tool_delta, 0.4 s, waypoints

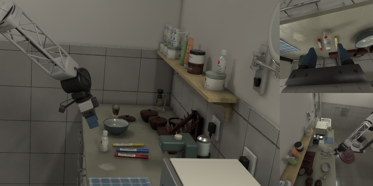R -139 582 1564, 41 91 6, -16 0 99, 60. Camera 713, 2 27 96, 100 -9 0

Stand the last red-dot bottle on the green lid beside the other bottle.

R487503594499499500500
